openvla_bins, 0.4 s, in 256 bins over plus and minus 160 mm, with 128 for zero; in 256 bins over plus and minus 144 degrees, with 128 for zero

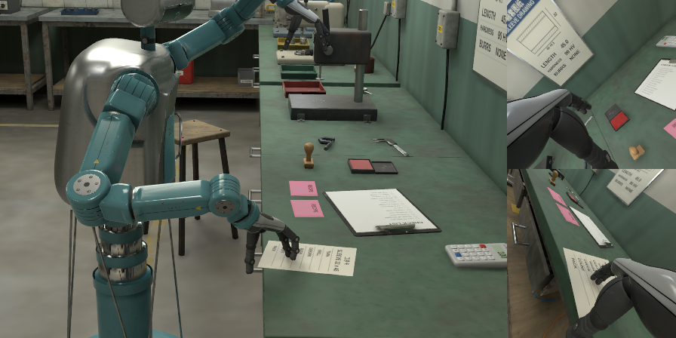R 37 204 1630, 8 93 36, 84 -26 47, 92, tips 15 -7 124, 21 100 125, 4 101 125. L 155 -365 2179, -2 95 31, -100 -2 0, 96, tips 15 12 123, 21 -106 124, 4 -106 125. Camera 705, 2 -95 -31

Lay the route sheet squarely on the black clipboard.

105 138 132 135 133 118 242 128 128 128 128 128 128 128 128 128 128 128 128 128 128 128 255 128 128 128 128 128 128 128 128 128
